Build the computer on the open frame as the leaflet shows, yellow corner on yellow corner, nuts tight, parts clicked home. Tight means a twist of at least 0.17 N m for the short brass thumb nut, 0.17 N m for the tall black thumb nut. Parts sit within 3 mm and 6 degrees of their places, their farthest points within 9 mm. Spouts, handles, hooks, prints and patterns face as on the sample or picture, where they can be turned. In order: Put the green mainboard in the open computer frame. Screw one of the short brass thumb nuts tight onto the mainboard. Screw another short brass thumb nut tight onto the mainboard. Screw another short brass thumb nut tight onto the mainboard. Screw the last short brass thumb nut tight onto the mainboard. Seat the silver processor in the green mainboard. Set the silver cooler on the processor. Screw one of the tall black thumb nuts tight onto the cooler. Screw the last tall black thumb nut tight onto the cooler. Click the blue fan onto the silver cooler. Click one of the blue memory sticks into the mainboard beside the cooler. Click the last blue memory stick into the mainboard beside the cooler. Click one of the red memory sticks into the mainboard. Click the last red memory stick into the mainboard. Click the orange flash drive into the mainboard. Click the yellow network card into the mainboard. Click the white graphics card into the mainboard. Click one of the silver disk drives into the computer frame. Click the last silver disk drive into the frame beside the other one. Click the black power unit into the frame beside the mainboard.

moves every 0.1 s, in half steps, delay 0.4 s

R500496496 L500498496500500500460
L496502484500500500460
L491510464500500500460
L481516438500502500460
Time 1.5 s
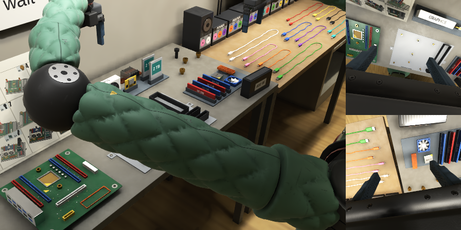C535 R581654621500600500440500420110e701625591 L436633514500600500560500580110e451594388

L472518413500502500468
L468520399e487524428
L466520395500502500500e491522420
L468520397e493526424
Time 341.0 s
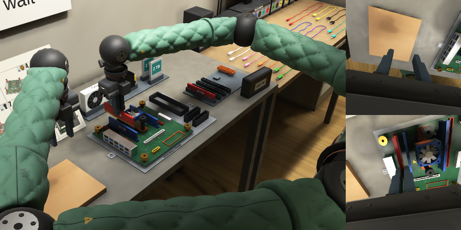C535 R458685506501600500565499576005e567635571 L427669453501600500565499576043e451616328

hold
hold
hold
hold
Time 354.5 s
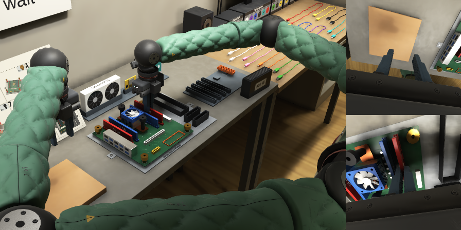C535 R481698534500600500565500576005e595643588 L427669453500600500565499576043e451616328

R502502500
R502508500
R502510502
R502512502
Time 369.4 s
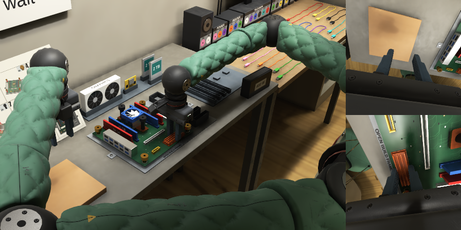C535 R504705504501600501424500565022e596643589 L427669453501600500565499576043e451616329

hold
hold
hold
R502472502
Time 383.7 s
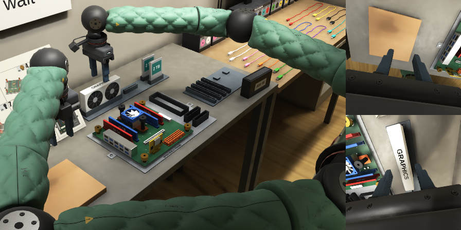C535 R437679553501600499424501565050e564630568 L427669453501600500565499576043e451616328

R502512500
R502528500502498500500
R502540500
R502544500
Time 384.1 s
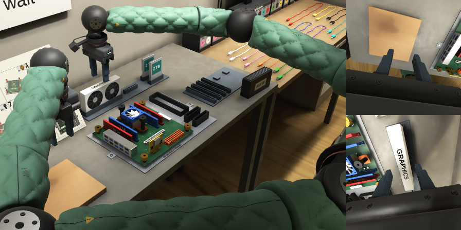C535 R437678553500600500424500565050e564630568 L427669453500600500565499576043e451616328

R504540500
R504526500
R504510500
hold
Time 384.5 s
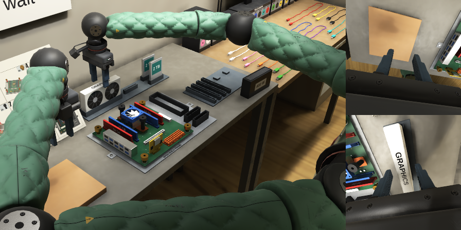C535 R437686553500600501423500564050e564633568 L427669453501600500565499576043e451616328

R504496500500500502460
R504498500500500502460
R502498500500500500460
R502498500500500500465
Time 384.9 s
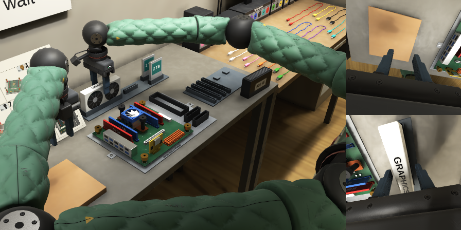C535 R437691553500600501423500564050e564636568 L427669453501600500565500576043e451616328

hold
hold
hold
hold
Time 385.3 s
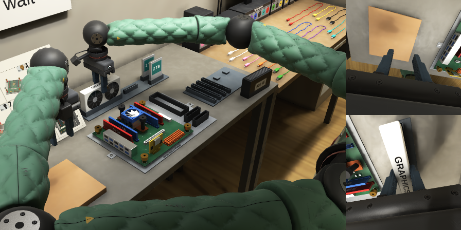C535 R437691553500600501424499564028e564636568 L427669453501600500565500576043e451616328

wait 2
R504474500
R504450498
R510420492
R518402486
R528394476
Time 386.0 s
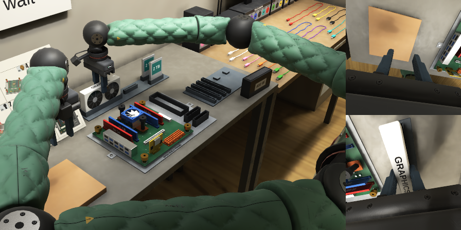C535 R437691553499600501424499565027e564636569 L427669453501600500565499576043e451616328

R539398465e502456498
R549404455e508460502
R555410447e512464504
R561420443e516468506
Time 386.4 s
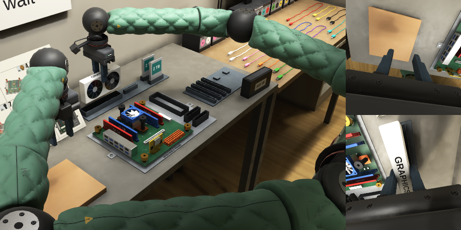C535 R438677552500600501423499564027e565629569 L427669453501600500565499576043e451616328

R565424437
R569436433
R573444427
R577456425
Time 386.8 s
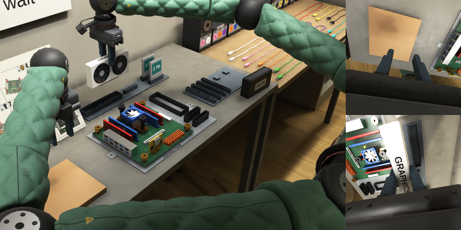C535 R448657542500600501423499564027e571619572 L427669453501600500565499576043e451617328

R579468423498502498500
R579490423
R577512427
R565546439e510526512
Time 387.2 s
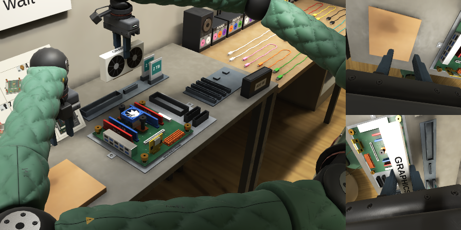C535 R463643528499600501423499564027e578612576 L427669453501600500565499576043e451617328

R549576453e502542510
R531598471e498558510
R518608484e496562508
R510610492e498562508
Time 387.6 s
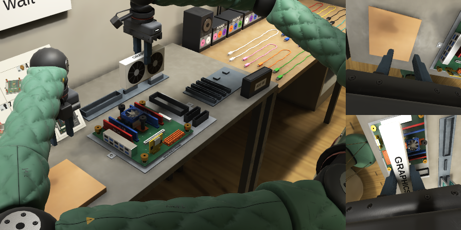C535 R480641511500600501424500565027e584611579 L427669453501600500565499576043e451617328

R508600496
R506582498
R504562498
R504532500
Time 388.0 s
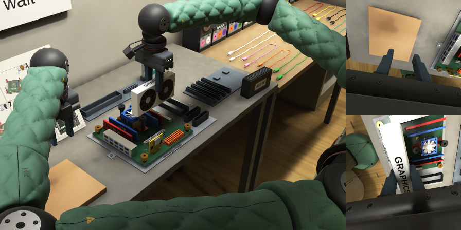C535 R487662504500600500424500565027e585620582 L427669453501600500565499576043e451617328

hold
hold
hold
hold
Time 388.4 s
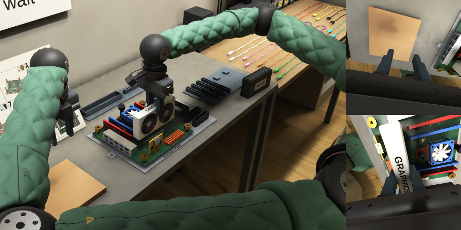C535 R487680504500600500424500565027e585631583 L427669453501600500565499576043e451617328

hold
R502498500
R502502500498500502500
R502506500
R504506500498498502500
R504506500
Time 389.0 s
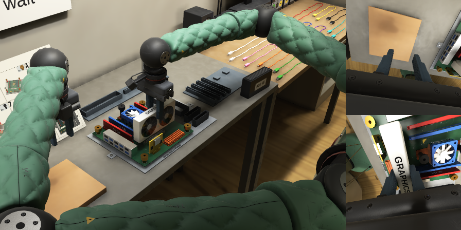C535 R487683504500600500424500565027e585631583 L427669453501600500565499576043e451617328

R502506500
R502504500
hold
hold
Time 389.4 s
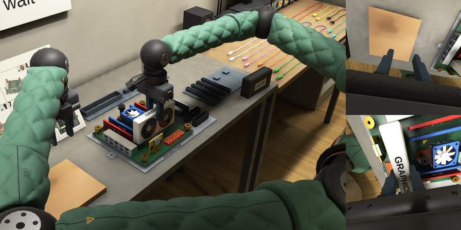C535 R487685504499600499423500564027e586633584 L427669453501600500565499576043e451617328

hold
hold
hold
hold
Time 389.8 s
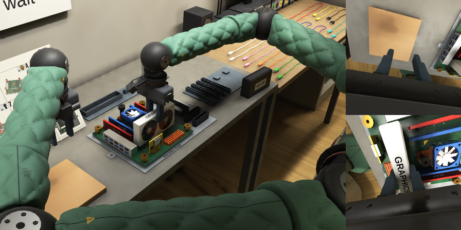C535 R487687504500600499423500564027e586634584 L427669453501600500565499576043e451617328

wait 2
R502500498
R502504498
R502506500
R502510500
R502514500
R502518500
R502520500
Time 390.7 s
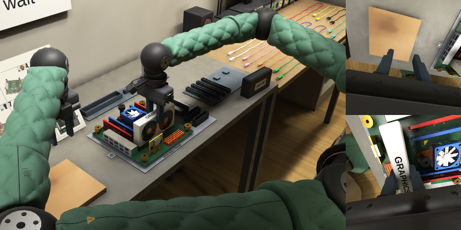C535 R487687504500600499423500564027e586634584 L427669453500600500565500576043e451617328

R502524500
R502528500
R502530500
R502526500
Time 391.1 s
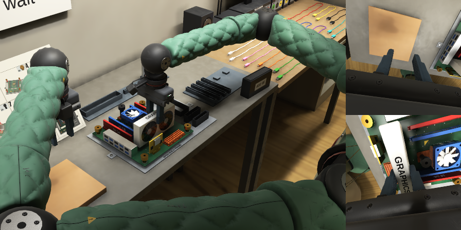C535 R487688504499600499423500564027e586635584 L427669453500600500565500576043e451617328

hold
hold
R502518500
R502512500
R502504500
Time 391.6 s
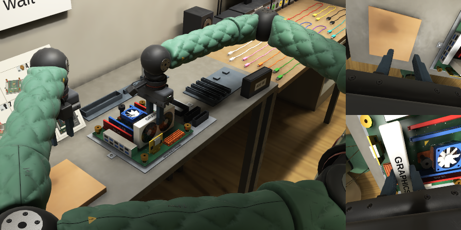C535 R487689504499600499423500564027e586636584 L427669453500600500565500576043e451617329

R502500498500500500514
hold
R504498498
hold
R504496500
